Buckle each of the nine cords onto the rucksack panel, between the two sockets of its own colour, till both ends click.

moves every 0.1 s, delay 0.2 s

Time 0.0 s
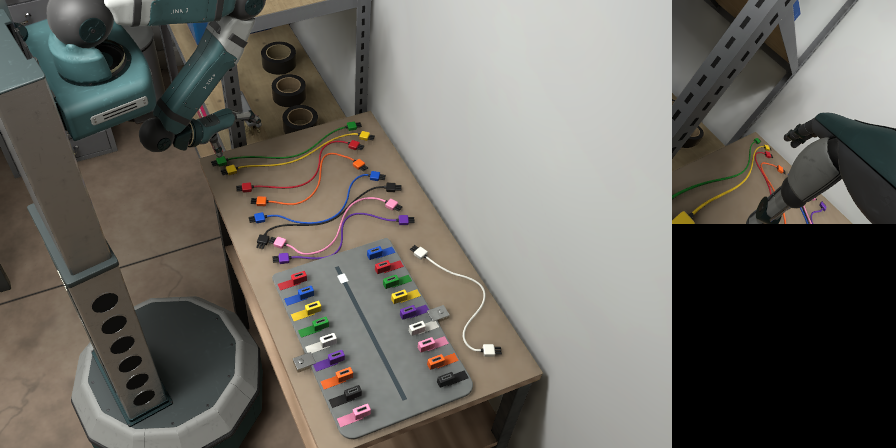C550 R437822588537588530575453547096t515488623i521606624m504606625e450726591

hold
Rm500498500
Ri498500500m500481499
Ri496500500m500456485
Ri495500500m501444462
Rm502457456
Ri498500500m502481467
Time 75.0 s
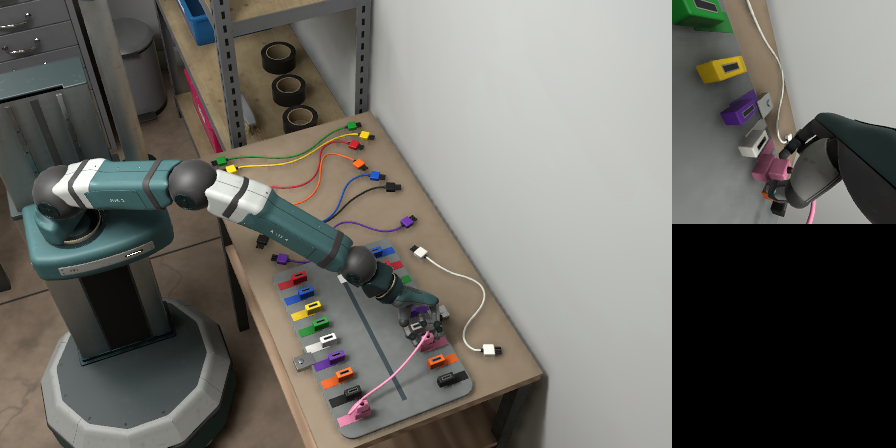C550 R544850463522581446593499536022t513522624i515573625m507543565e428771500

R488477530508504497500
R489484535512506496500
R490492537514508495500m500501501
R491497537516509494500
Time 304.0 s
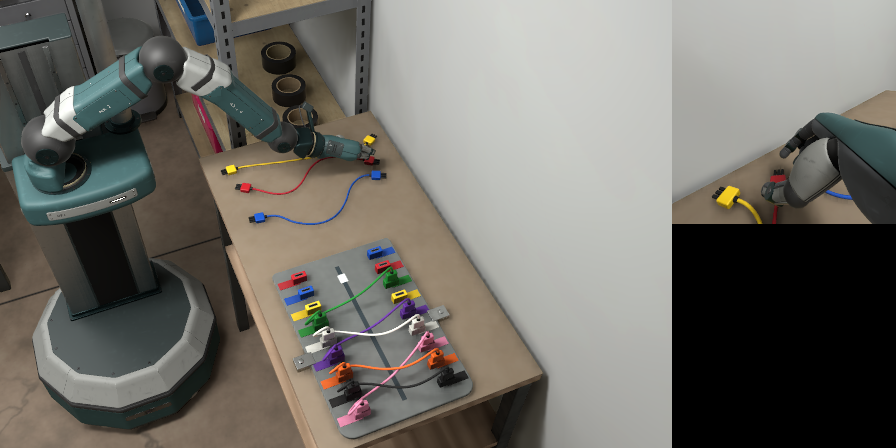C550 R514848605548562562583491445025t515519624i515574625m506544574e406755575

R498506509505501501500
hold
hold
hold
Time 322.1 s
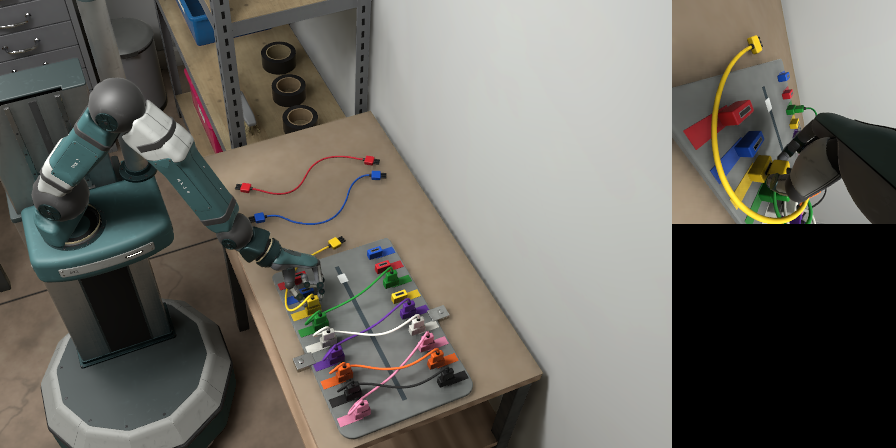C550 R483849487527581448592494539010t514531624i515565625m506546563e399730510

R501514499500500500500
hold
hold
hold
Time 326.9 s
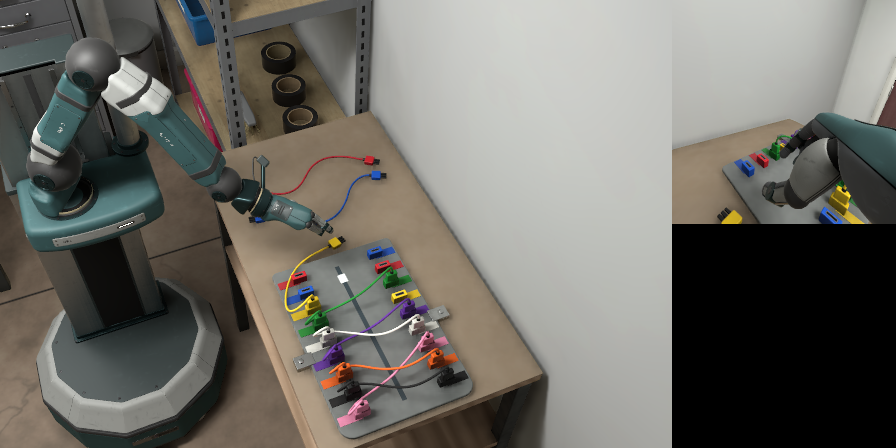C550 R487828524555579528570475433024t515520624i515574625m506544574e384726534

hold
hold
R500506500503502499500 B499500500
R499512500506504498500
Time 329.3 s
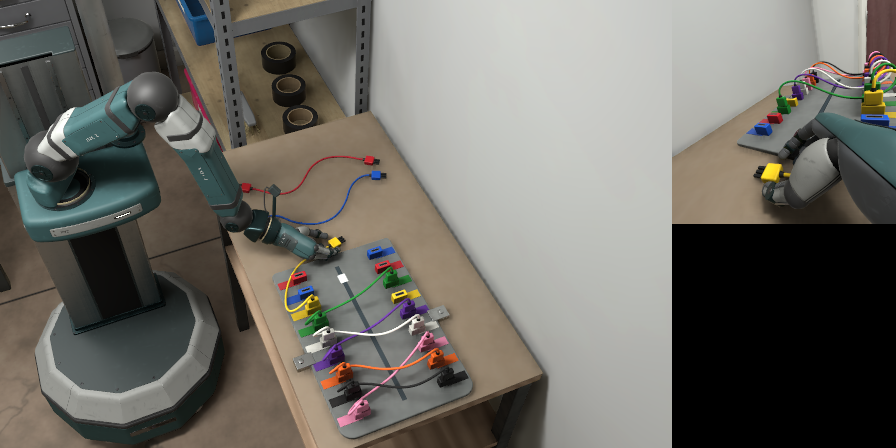C550 R494858533570556545554500416022t515520624i516570625m506544574e407749538

Ri499498501
Rt500504500i499498500
Ri499497500
Rt500504500i500496500
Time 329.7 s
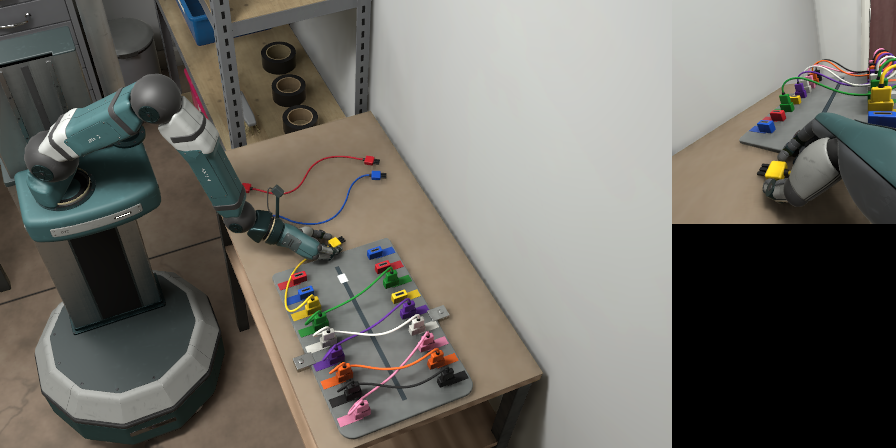C550 R495859534570556545554500416017t516523624i516566625m506544574e409751538

Rt499504500
Rt499500500i500501500
Rt500511497i501489496m500500499
Rt502523492i504477491m500500497
Rt503532488i506469486
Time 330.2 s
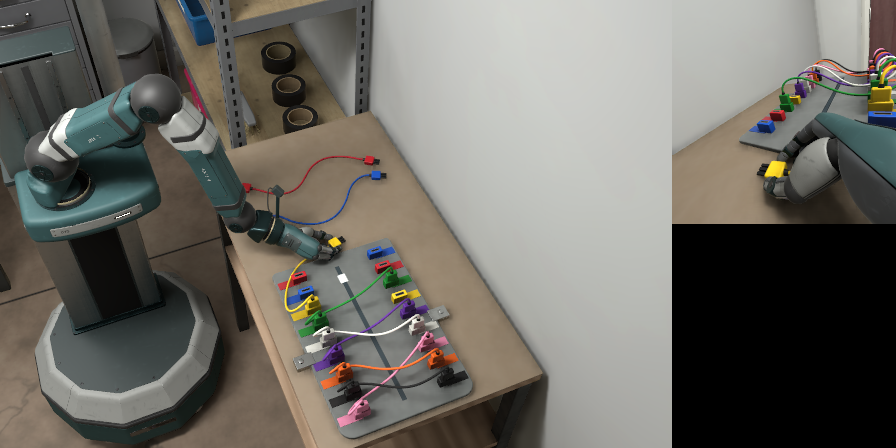C550 R495859533570556545554500416013t516526624i515564626m506543574e409751538

Rm500500497
Rm500500497
Rt503531488m500500497
Rm500500497
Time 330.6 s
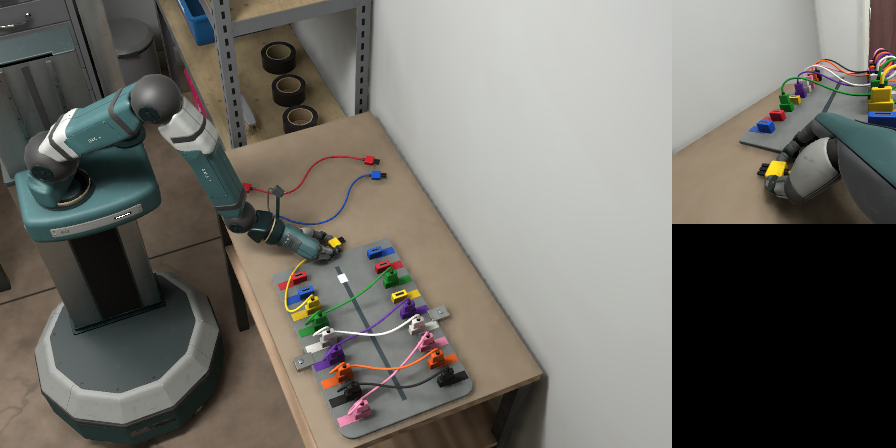C550 R495859533569556545554500416010t516528624i515562625m506544571e409751538

hold
Rm500500497
R500496500500500500500
R500485500499500500500
R501470499497499501500t502528489i505473488m500500497
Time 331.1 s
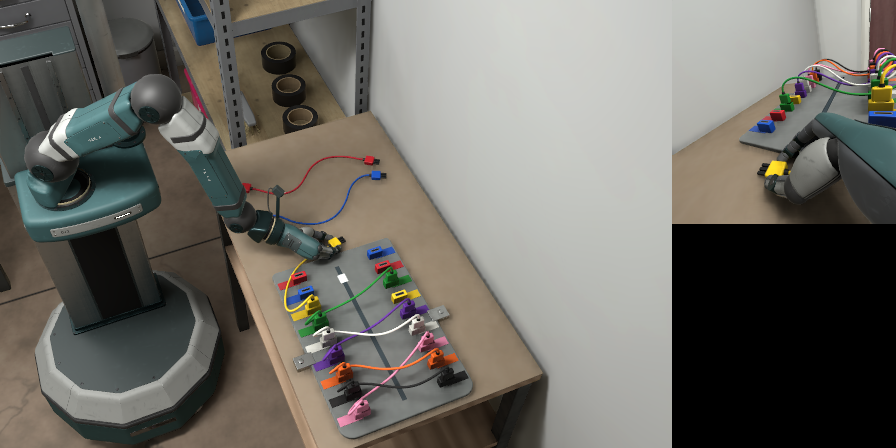C550 R495859534569556545554500416011t516528624i515562625m506544567e409751538

R502457497495498502500t501521493i503480492
R504454496491496503500t501513496i502487496m500500497
R507458494487494504500m500501498
R510464492484492505500
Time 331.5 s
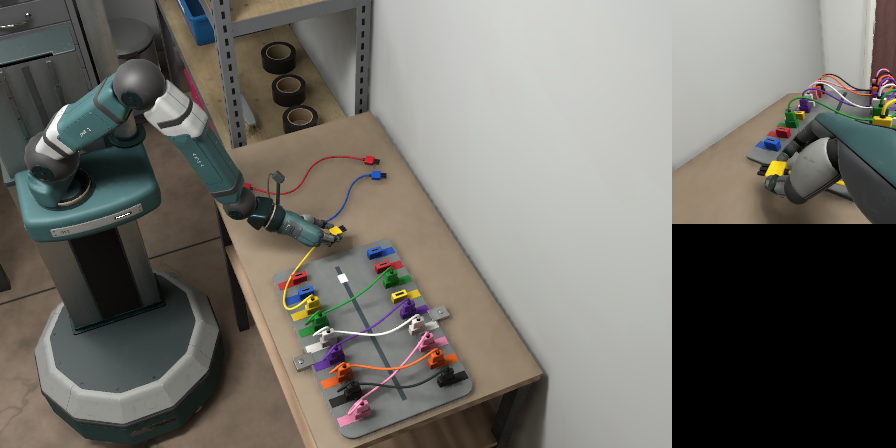C550 R496845533567560543557496418011t516528624i515562625m506544564e402742539

R510471492483492505500
R510476492484492505500
R510479492484491506500
R510481492484491506500
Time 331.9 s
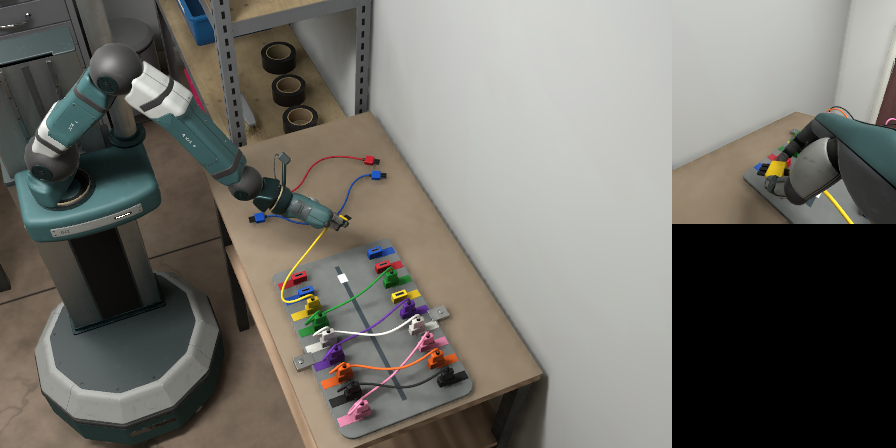C550 R500831529558574535566482427012t516527624i515563625m506545562e392734540

R510482492484491505500
R510482492484491505500
R510482492485491505500
R510483491485491505500
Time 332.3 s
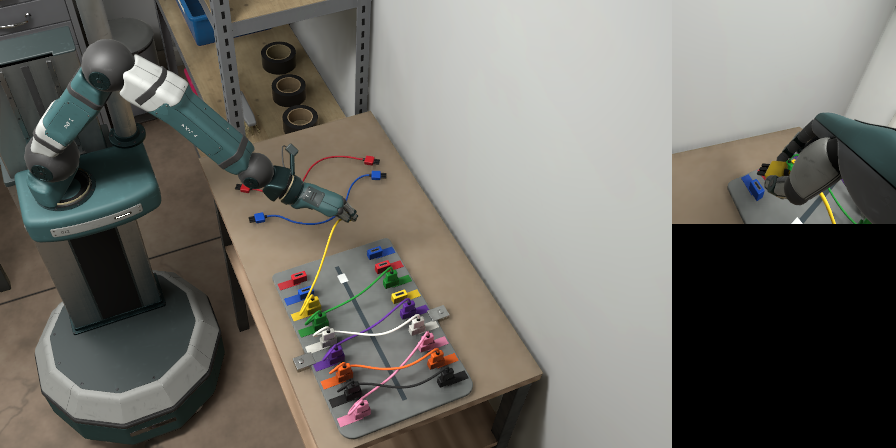C550 R504824525547585522577473443012t516527624i515563625m506545562e389731540

R510485491485490506500
R511488490485490506500
R513490489485490505500
R514493488485490505500
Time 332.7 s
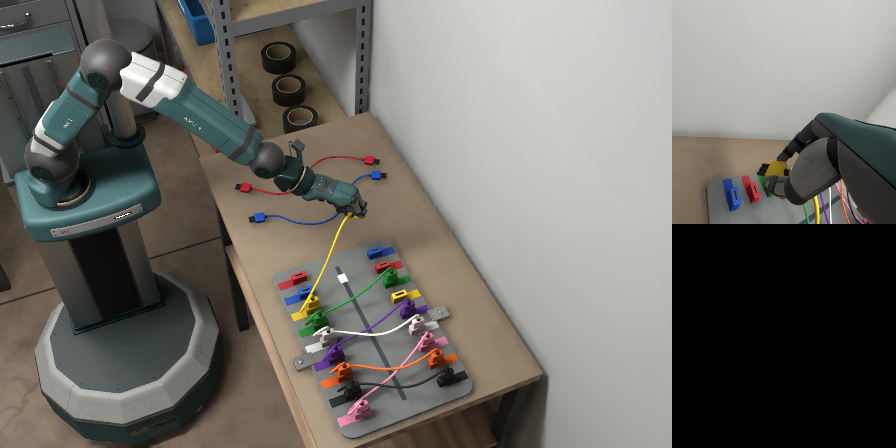C550 R508817521537593508587469461012t516527624i515563625m506545562e389731540

R514496487485490506500
R515498487485490506500t501514497
R516500486485490505500t501515496i503485495
R516502485485490505500t501519495i503482494
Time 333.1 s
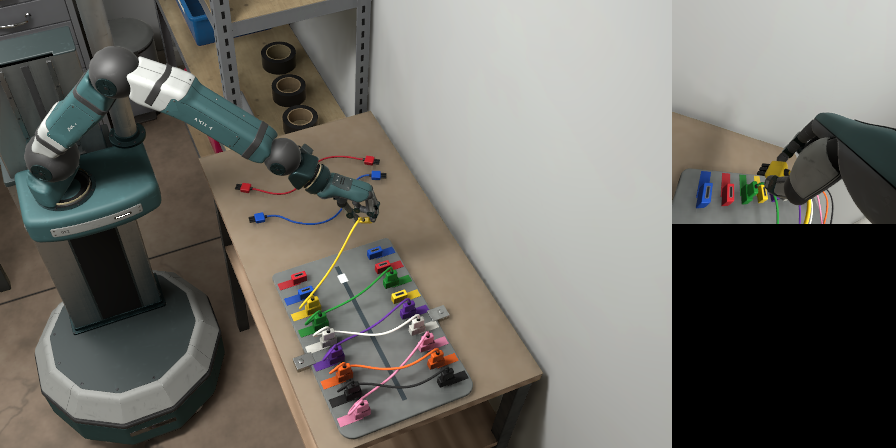C550 R513815515528595491594470482012t516527624i515563625m506545562e392734538

R516502484485490505500t502522493i504479492
R516502484486489506500t502525491i504476490
R516502484486489506500t503528490i505473488
R516503485486489505500t503531488i503470486
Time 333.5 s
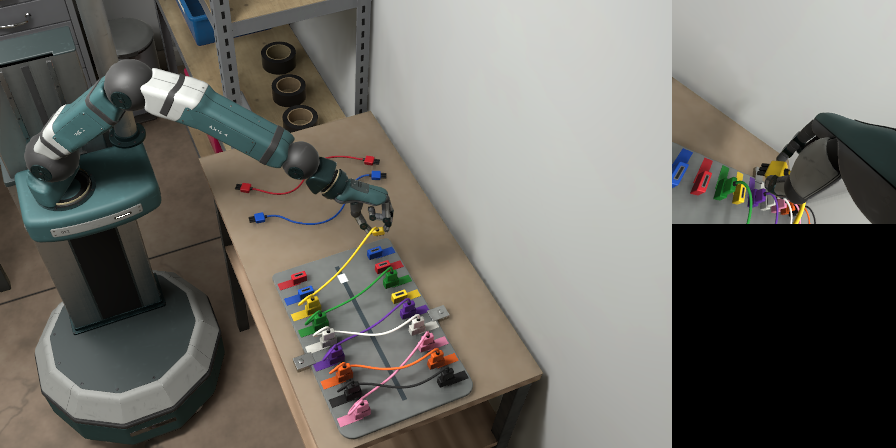C550 R520815508523594474597477503011t516528624i517563625m506545562e399740536

R516503485486489505500t504530488
R516505484486489506500
R515510484486488506500
R513521486488490505500
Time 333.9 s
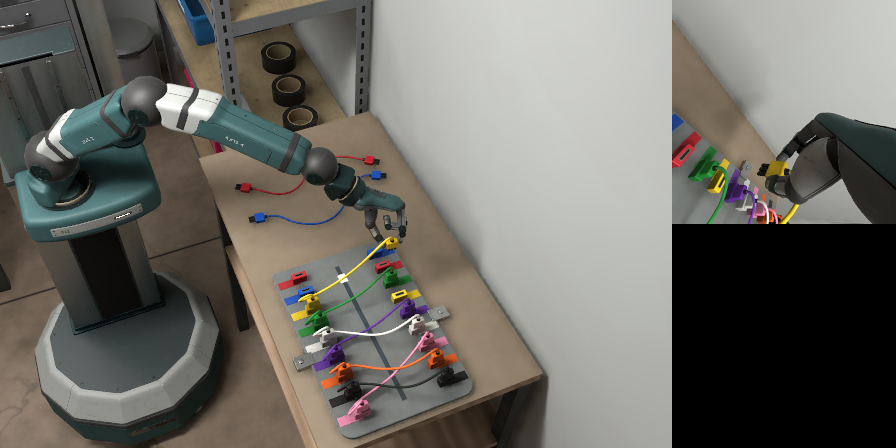C550 R527816500520589459597489523011t515528624i516562625m506545562e405748533

R510536490491493503500
R506545494494495502500
R502546497t505527490i504473488
R500539499t504520494i502479492
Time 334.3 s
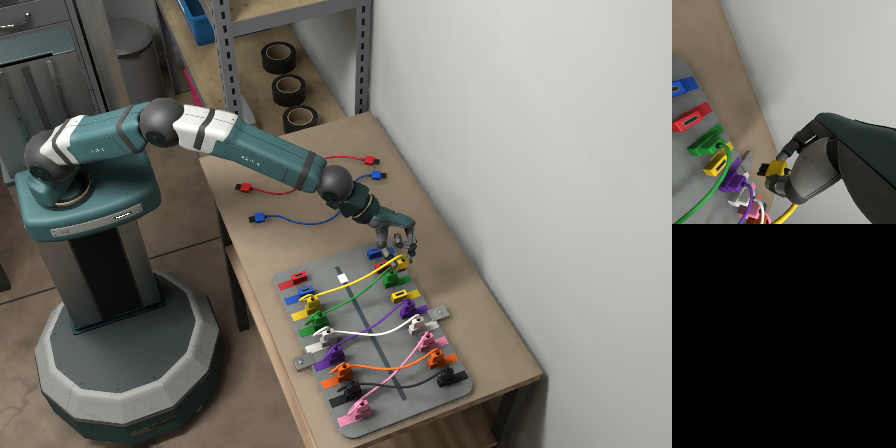C550 R533828495521583448593500537011t515528624i517563625m506545562e413759531

R500528500t503513497i502487496m500500499
R500516501t501513497i502487496
R499507501t500514496
Rt499516496i502484496m500500501
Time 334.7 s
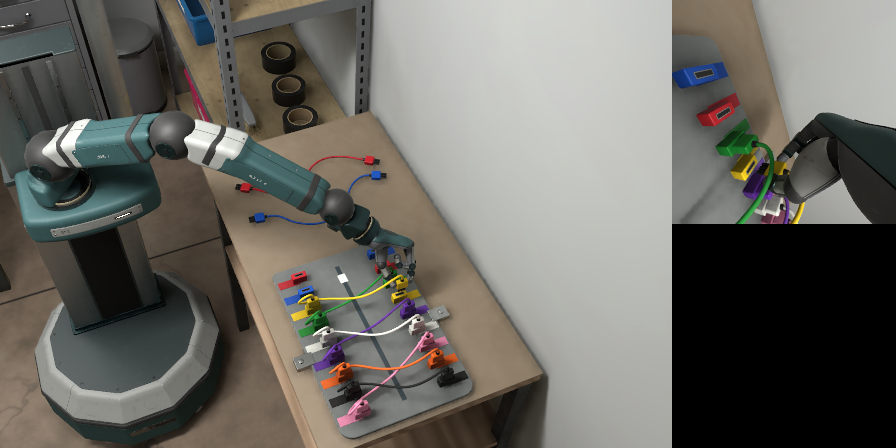C550 R533843494521582447592501538012t517527624i516563625m506545562e416767530

hold
hold
hold
R499500501t501517495i503483494
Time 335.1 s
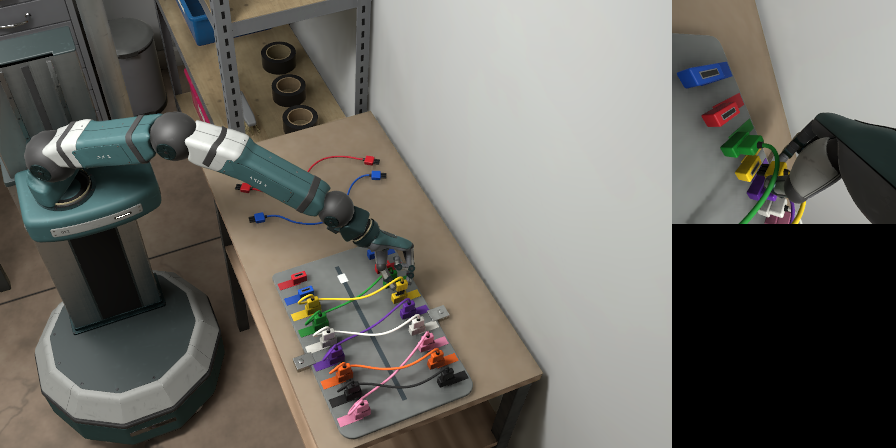C550 R533844494521582447592501538012t516527624i515563626m506545562e416767529

R498500501499499500500
R498500501498498499500
R498500501
R499501501499499500500
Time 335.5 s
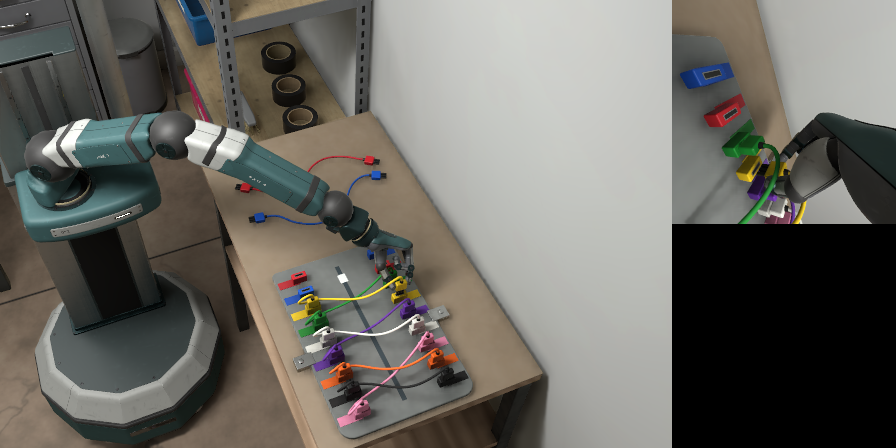C550 R532844495522582446592501539012t516527624i515563626m506545562e416767530

R500502501
R500503500
R500503500
R499503500
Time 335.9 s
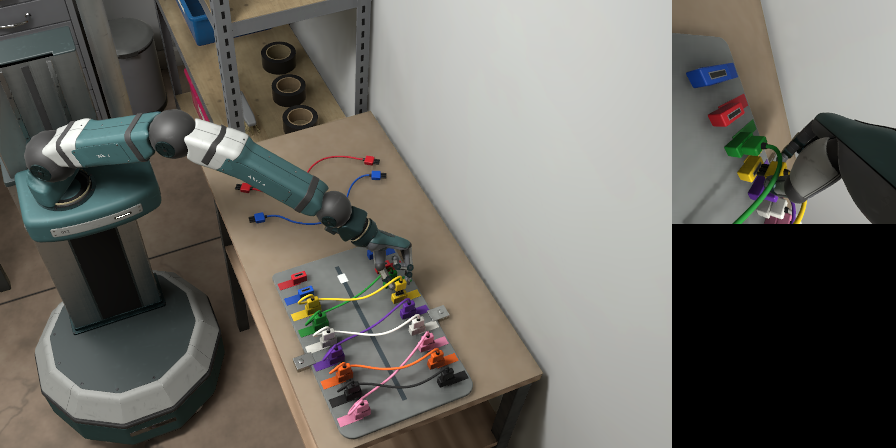C550 R532845495523581446591502540012t516527624i515563626m506545562e416766530

R499503500
R500504500500500499500
R500504499500501498500
R499504499
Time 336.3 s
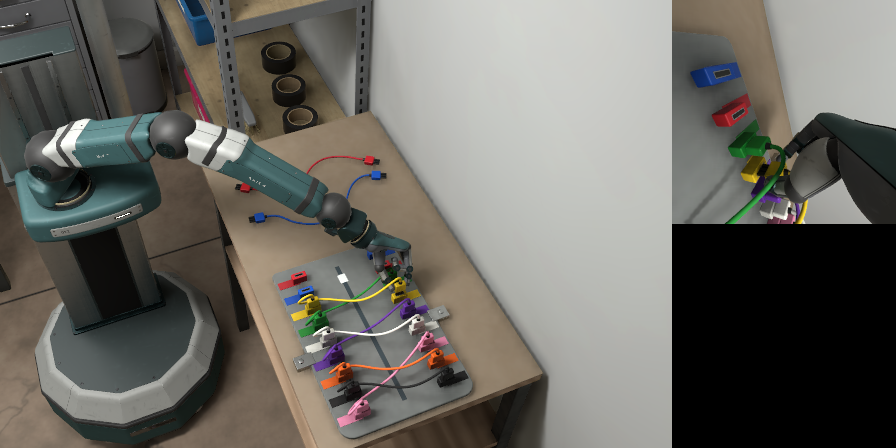C550 R532846495523581445591501540012t516527624i515563626m506545562e416767530

R499504499500500499500t501521494i503480493
Rt502524493i504476491
Rt503527491i505473489
Rt504530489i506470487
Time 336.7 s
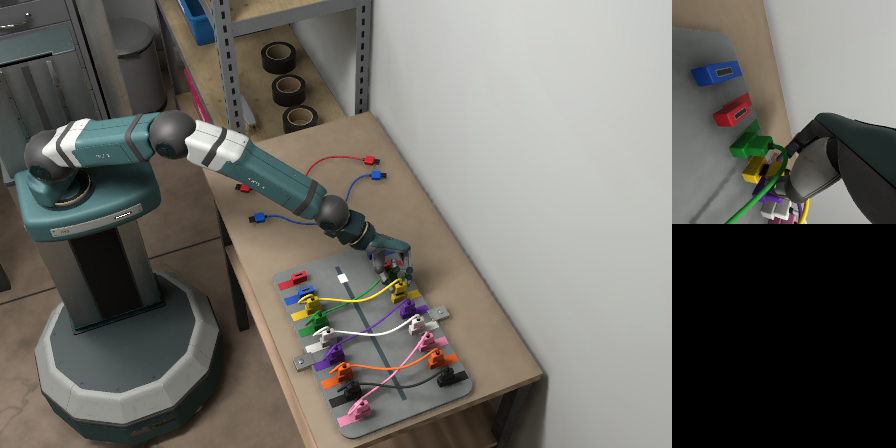C550 R532847495525580445592499540011t514528624i515563626m506545562e416767530

Rt504533487i506468485
R500504500t505534486i507466484
R499505500501501498500
R498507499501501496500
R499509498500501496500
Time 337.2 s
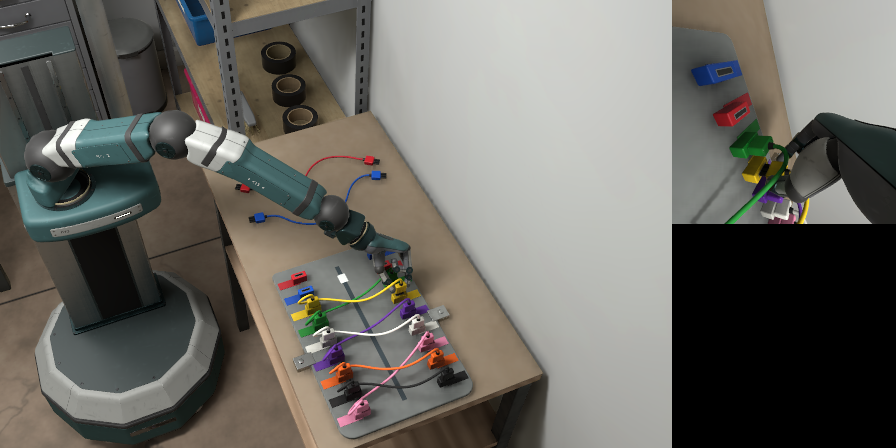C550 R532847495525580445592499540011t514529624i515563626m506545562e416767530

R500511498
R500510499500501498500
R499512499500501498500
R499514499500501499500
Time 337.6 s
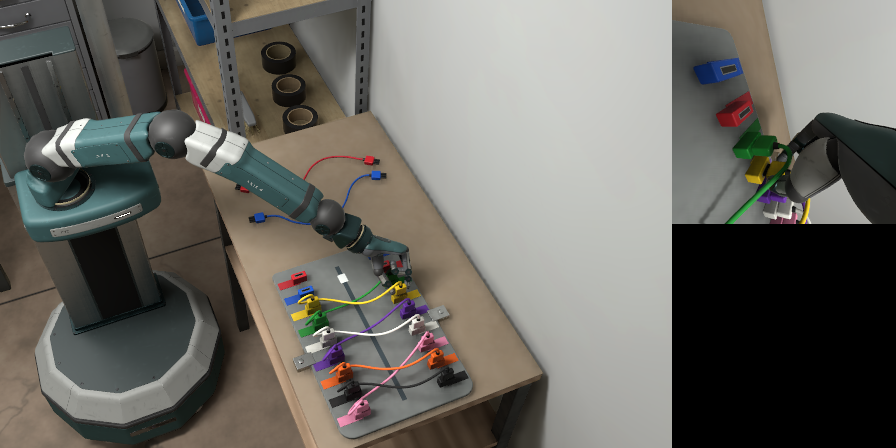C550 R532848495528579445592494538010t514529624i515563626m506545562e416766530

R499516498501501499500t506532487i507467484
R500517498t506529489i506469486
R500518498500500500500t506527491i506471488
Rt506525492i505472489
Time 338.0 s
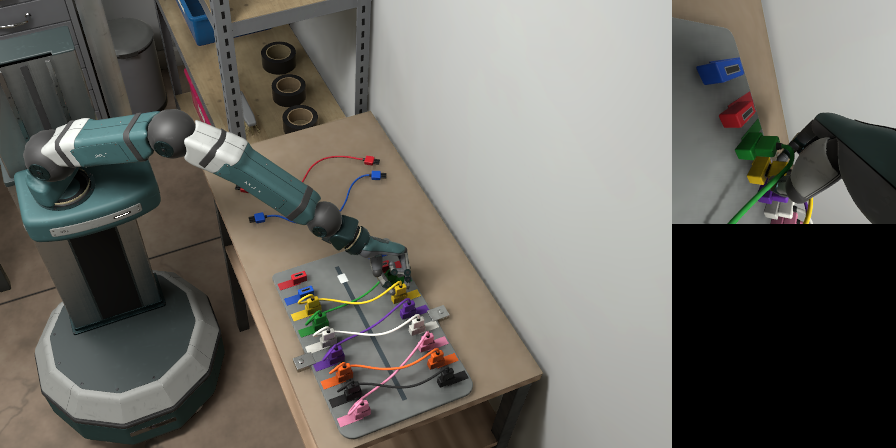C550 R532849495531577445592490538010t512530624i515563626m506545562e416766530

Ri505473489
R501514499t505524492i505473490
hold
Rt506525492i505472489
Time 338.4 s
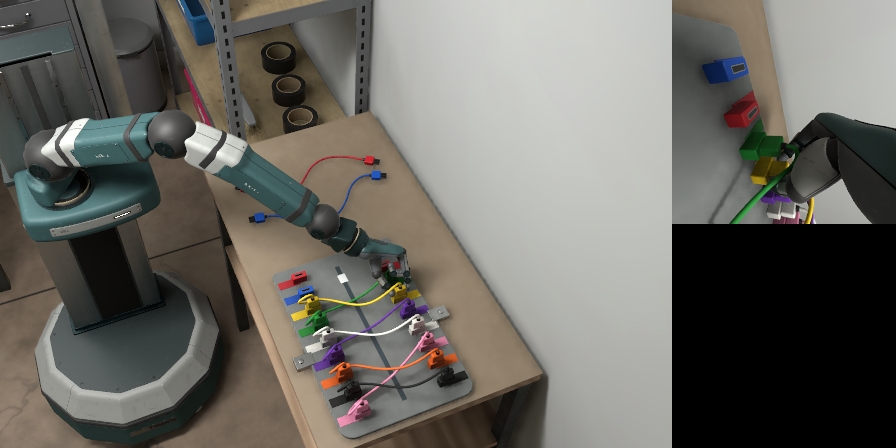C550 R532850495532577445592489538010t512529624i515564626m506545562e416767530

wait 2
R501510498t505520494i504478492m500500502
R501507498t504505498i501494497m500500504
R501506498t502493500i499507499m500497508
R501505498t502490501i498510500m500500508
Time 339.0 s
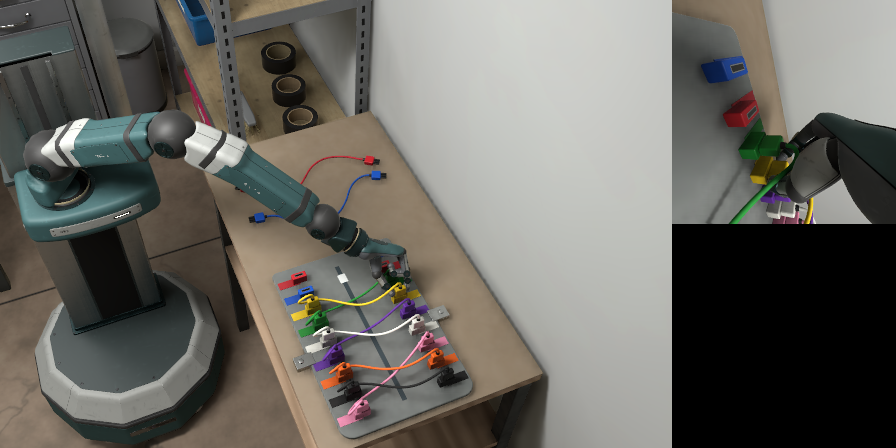C550 R532850495532577445592489537010t513529624i517564626m506545563e416766529

R501502499t502489501i499511500m500499507
R500497500t501493501i499506500m500500505
R498488502t500498500i500501500m500500502
R497480503i500499500m500500501
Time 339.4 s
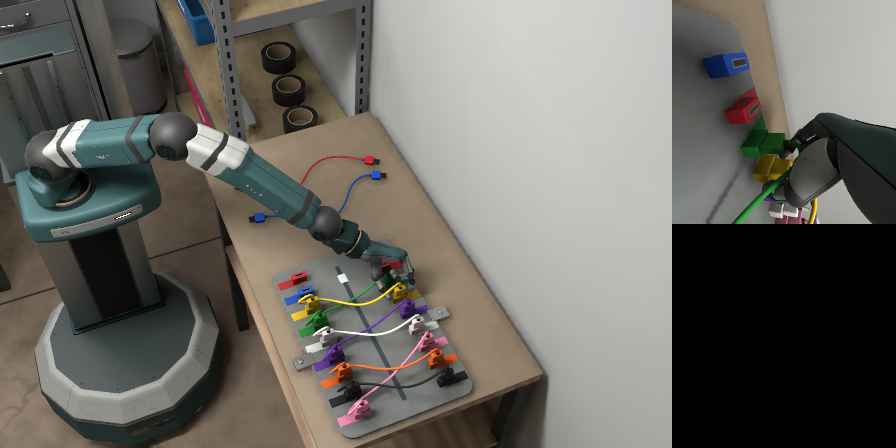C550 R532851494531577445592490537024t515520624i515574626m506544573e416767529

R496467505t500501500
R494458507
R492451509500499500500
R491449511
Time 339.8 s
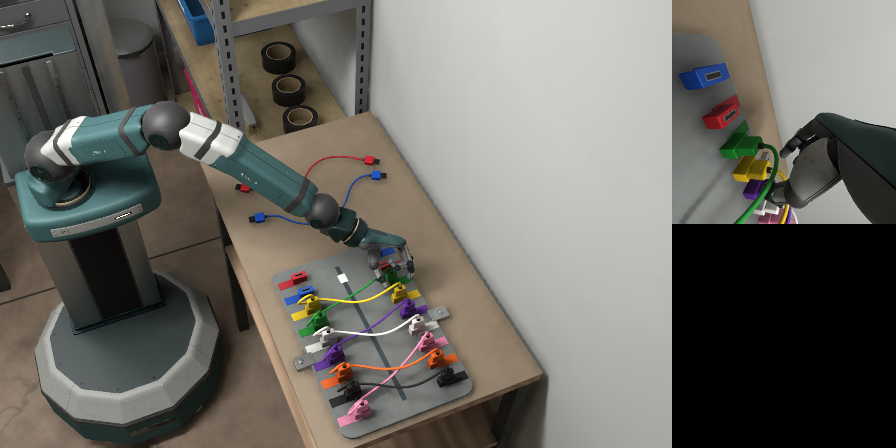C550 R531840496531577445592490538025t515519624i515574625m506543574e413761530

R487457521500497500500
R482471534500496501500
R480487543502495500500
R481501548504496499500
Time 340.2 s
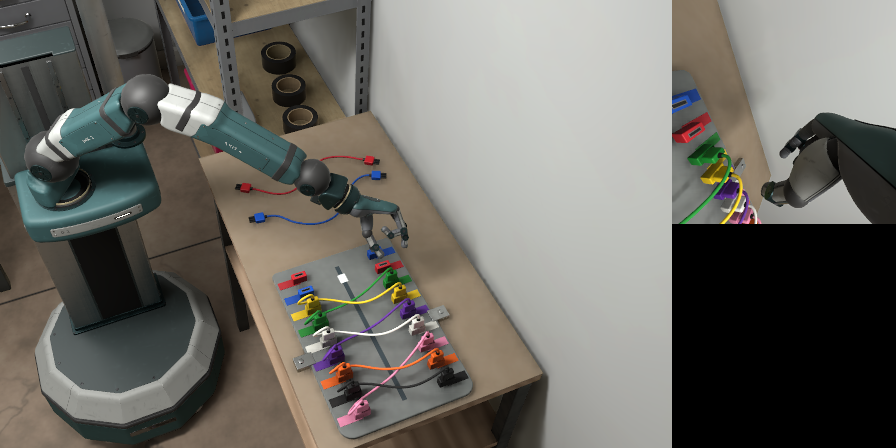C550 R526821503533577446591490541025t515519624i515574625m506543574e405747534

R485510546509500498500
R489512542514504498500
R494511534516506497500
R497510527517507497500
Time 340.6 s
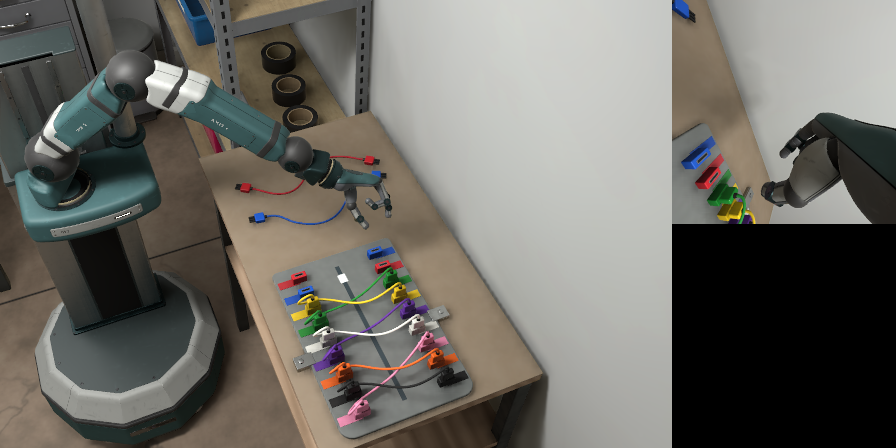C550 R519821523537581455589483542025t515519624i515574625m506543574e398739541

R498510524517508497500
R499510522517508497500
R499510522517508498500
R499510521517508498500
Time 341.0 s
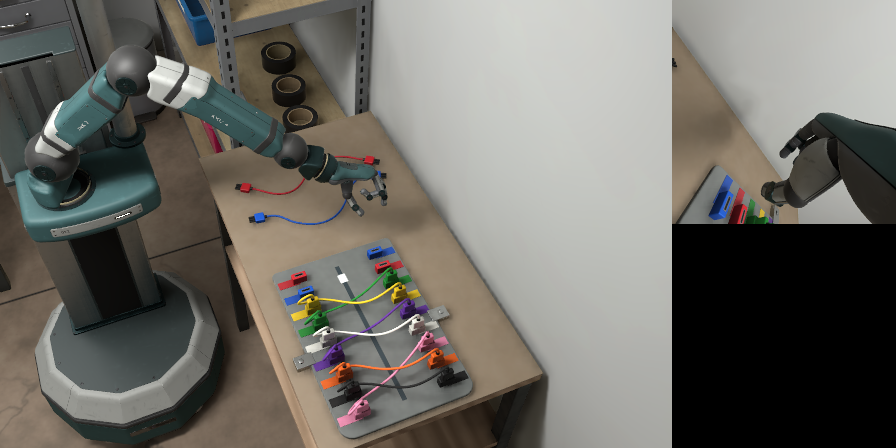C550 R517826535537589472592470526025t515519624i515574625m506543574e398738545

R499509521517508498500
R498509521517508498500
R498510521517508498500
R498510521517507498500
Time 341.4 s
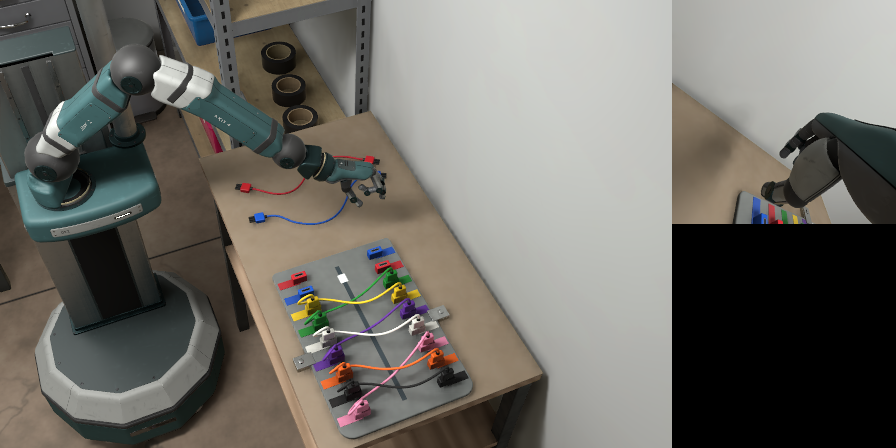C550 R517830545537592491593463506025t515519624i515574625m506543574e400739547

R498510521517507498500
R499510521517507498500
R499510520517507499500
R498511521518507499500t500504500i500496500
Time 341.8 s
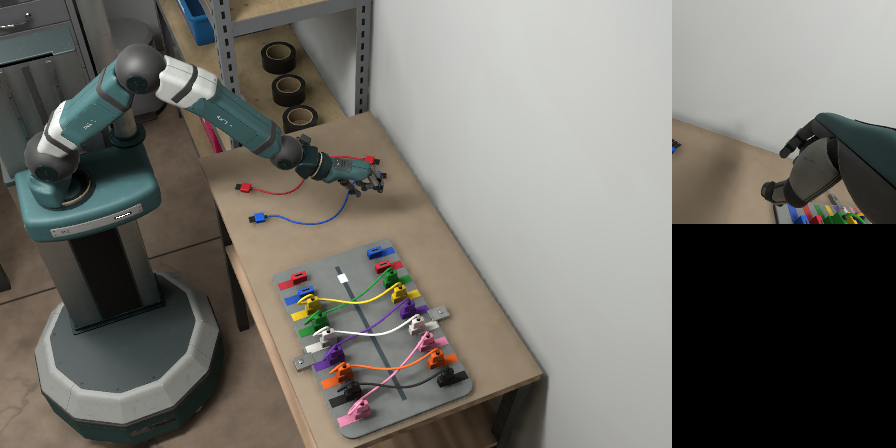C550 R516835555540591510591462486025t515519624i515574625m506543574e401741549

R498511521518507499500t500505500i500495500
R498511521517506499500t500505500i500495500
R498511521517506500500t500505500i500495500
R498511521518506500500t500504500i500495500
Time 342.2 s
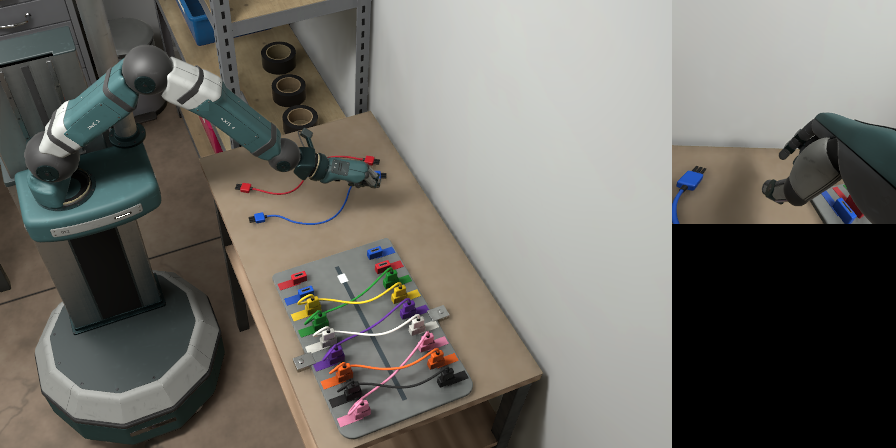C550 R516839564543585530588467467020t515523624i515571625m506543574e404743552

R499511521518506500500t500504500i500495500
R498512521518506500500t500505500i500494500
R498512521518506500500i500494500
R498512521518506500500t499505500i500494500
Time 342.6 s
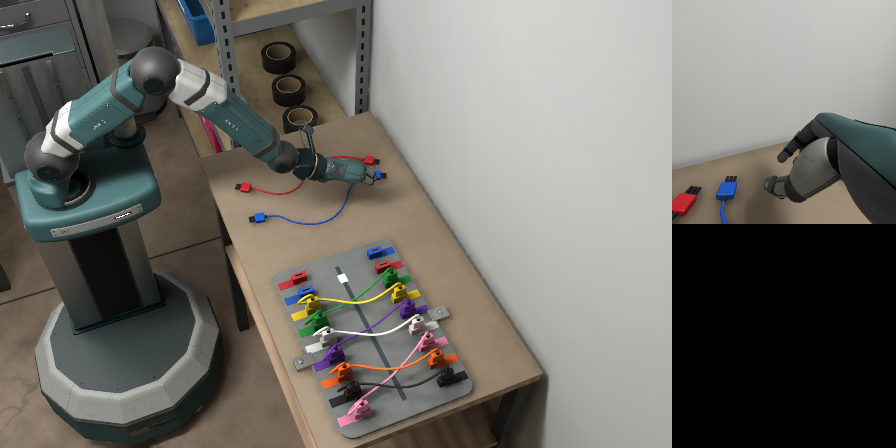C550 R515844574547575547584478451012t516527625i515565626m506543574e406747555

R498513521517505501500t500504500i501494500
R498512518515504501500t500505500i501495500
R499510515512503501500t500505500
R499507511509503501500t500503500
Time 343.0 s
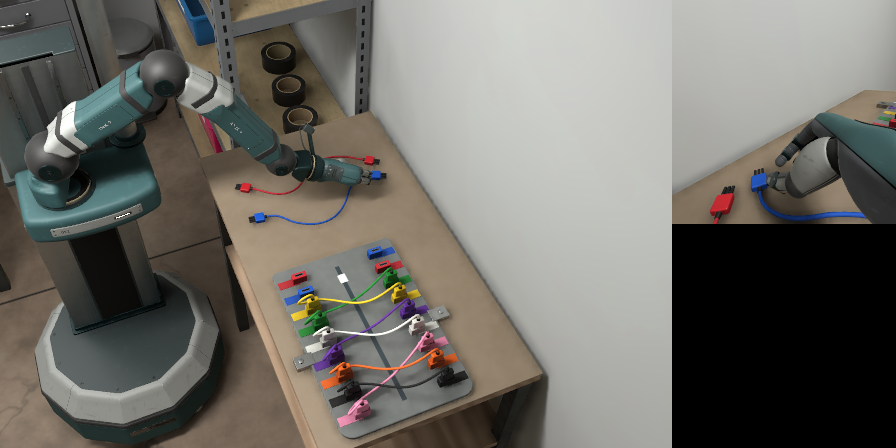C550 R515849583551561561580493440003t515533625i516558626m506543574e409751559

R499504506505502500500t500505498i501494498m500500499
Rt500502500i500499500m499500500
R500500500500500500500
R500500500m500500501
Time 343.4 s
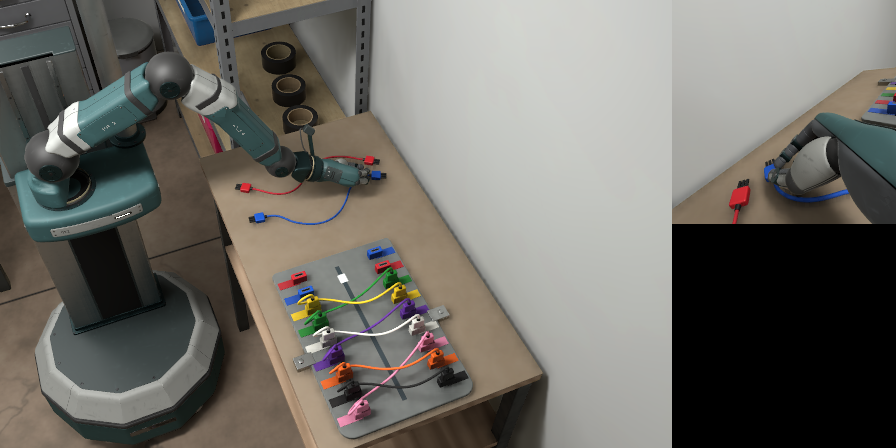C550 R514851587553554565578500437000t516538624i517553625m506543574e411755561

hold
R500501507500499500500
R502503514500498500500
R503509519500497500500
R503514520500497500500
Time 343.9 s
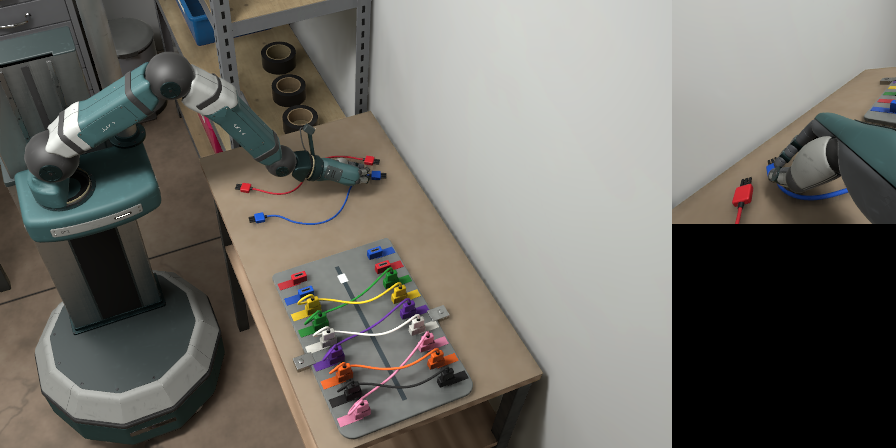C550 R515851590552554566579500438000t515538625i516555626m506543575e411755562

R502516514
R500515505500499500500
R499510497
R500503492500501500500
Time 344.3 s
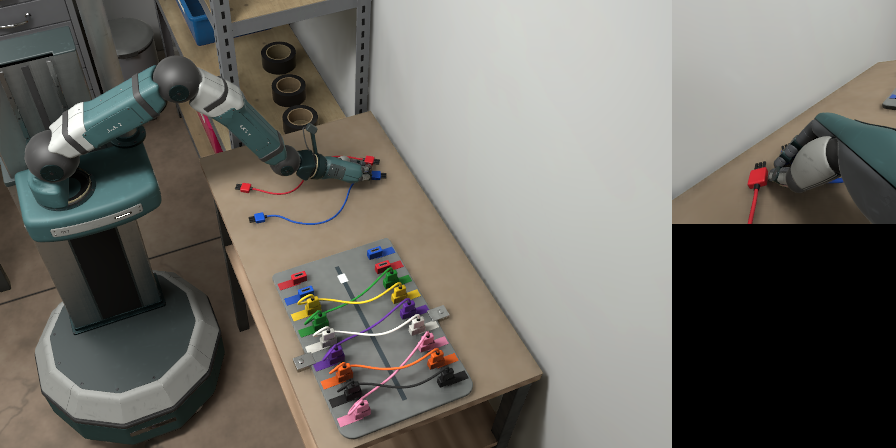C550 R516858596549554568581501441000t515538625i516555626m506543575e414760565

R499501488500502500500
R499500487500502500500
R499500486500502500500t499501500
R499500485500502500500t498501500
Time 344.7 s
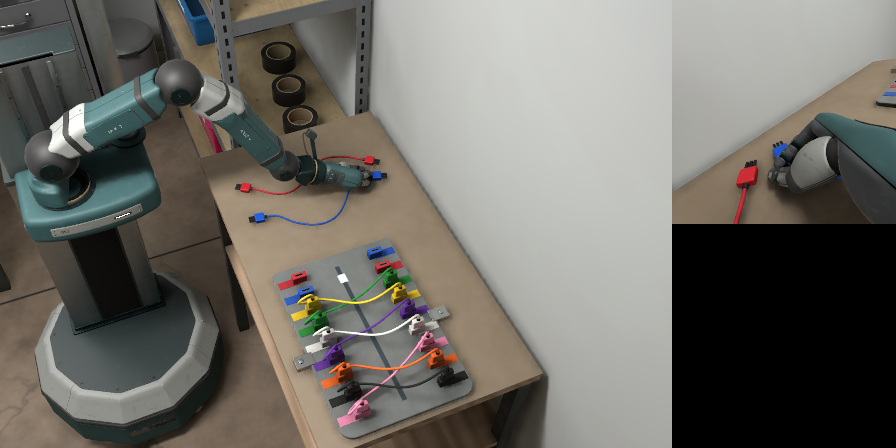C550 R516859593551554567580500439000t516538625i516555626m506543575e415761564

R497500486500502500500
R496500488500502500500t497500499
R496500489
R496500490500501500500
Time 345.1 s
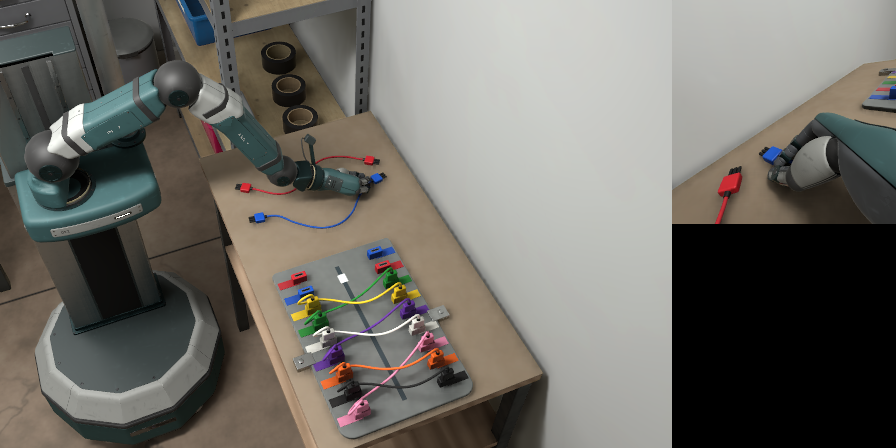C550 R515859587553554565578500437000t516539625i516555626m506543575e415760562

R496501492500501500500
R496500493500501500500
R498496496
R500491500t497496500i499504500
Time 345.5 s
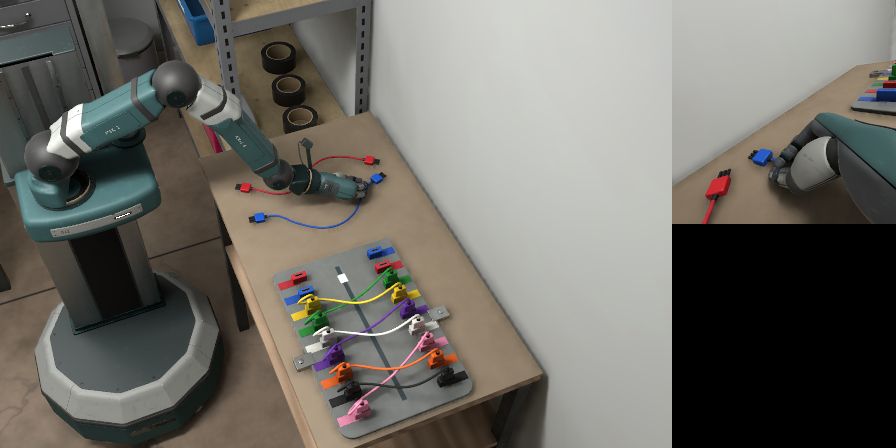C550 R513859583554554564576500435000t516539624i516555626m506543575e414759560

R503486500t500484501i499516500
R505483497t501482501i499519500
R507487493500501500500
R507492492500501500500
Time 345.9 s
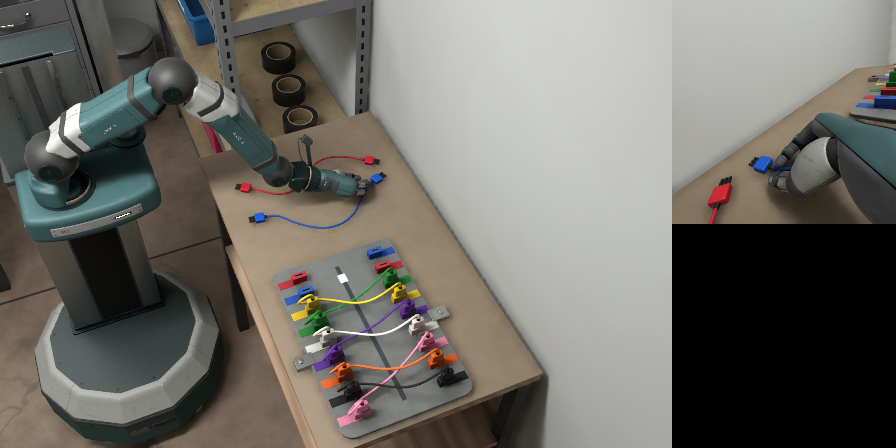C550 R514855582554554564576500435008t514530624i516563626m506543575e413757560

R505497494500501500500
hold
hold
hold
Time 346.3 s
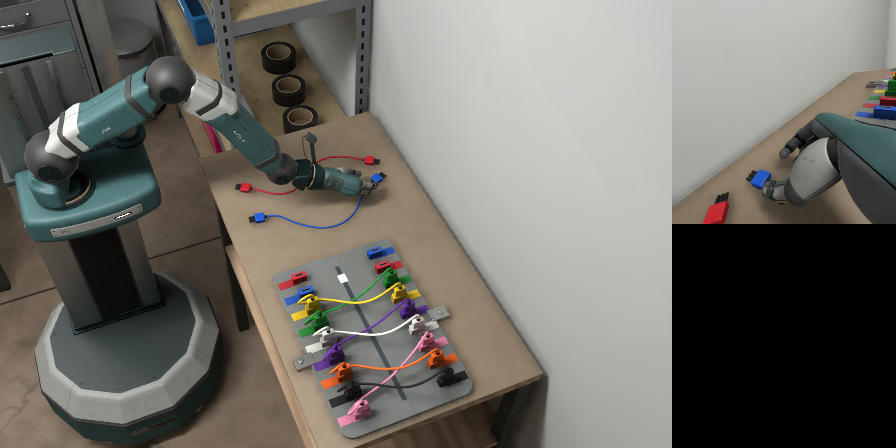C550 R516852580555554563575500434024t515520625i515574626m506543575e412755558

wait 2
R504506504
R508511508500499500500
R509513510500499500500
R509511510500499500500
R508508509500499499500
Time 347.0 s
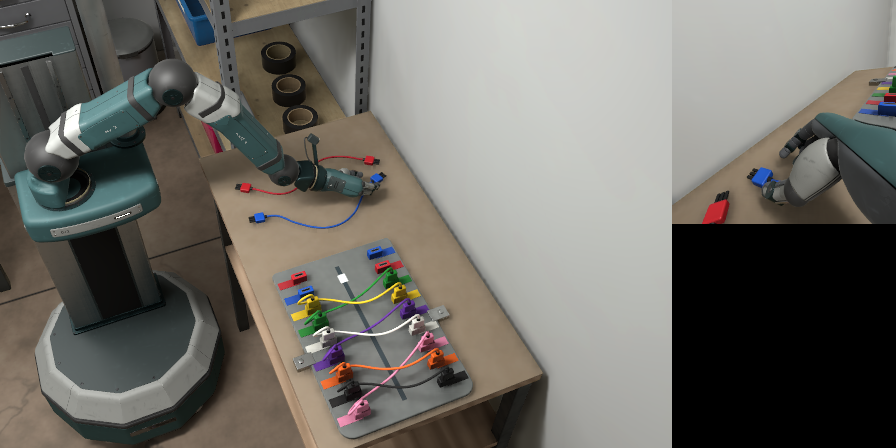C550 R518854581555554563575500434024t515520625i515574626m506543575e414758559

R507507508500499499500
R505506507500499500500
R504503505
R502502502
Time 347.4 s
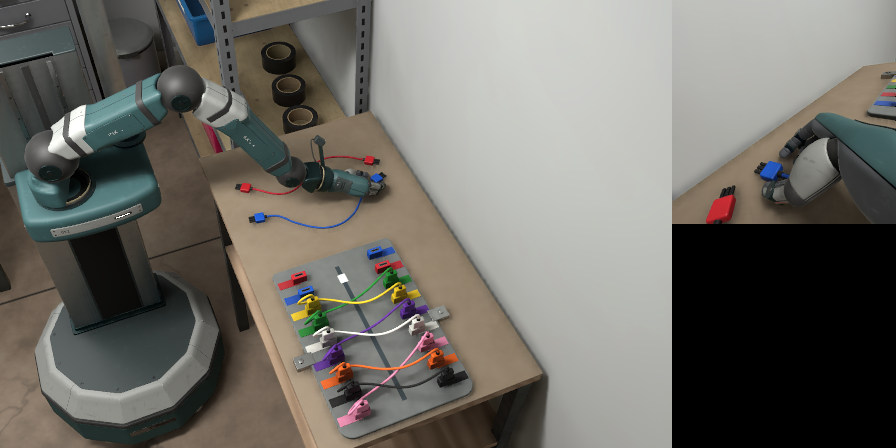C550 R521858585554554565577500436024t515520625i515574626m506543575e416763561

hold
Rt499500499
Rt499507500i500494500
Rt499506500
R500501500
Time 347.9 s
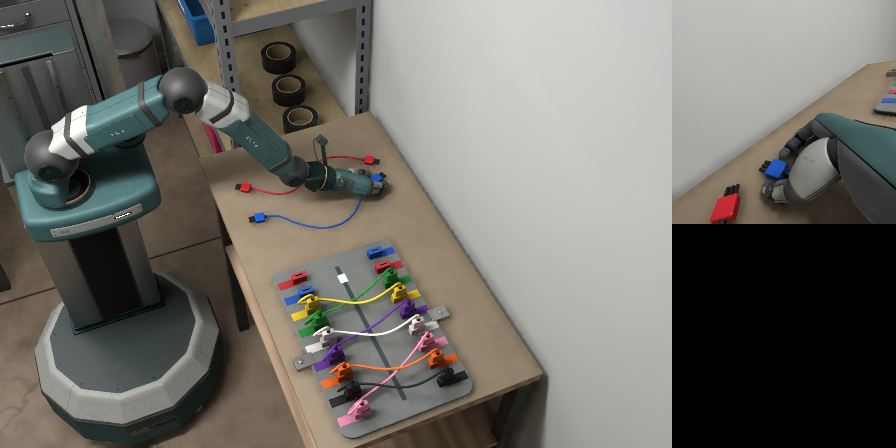C550 R522859587554554565577500436024t516520625i515574626m506543575e417764561

Rt499506500i500493500
Ri500493500
Rt499506499i500493499
Rt499502499i500496499
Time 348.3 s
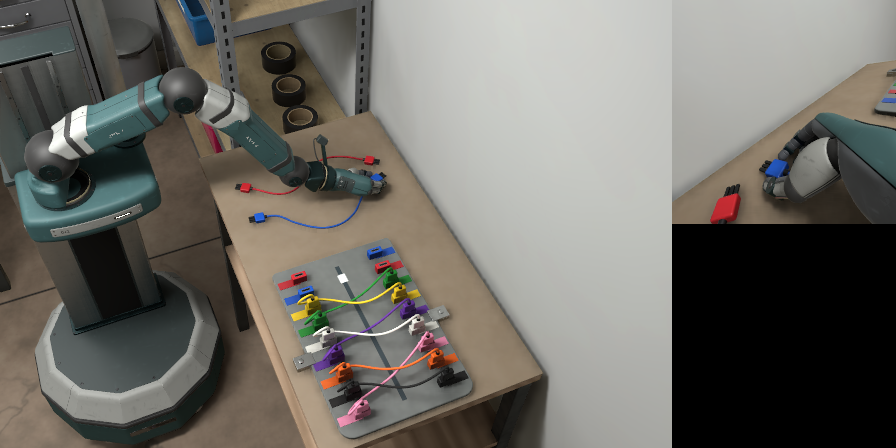C550 R523859587554554565577500436016t516525625i516569626m506543575e417765561

Rt500514496i501485496m500500498
Rt502526491i504474490m500500497
Rt503534486i506467485m500500497
Rm500500497
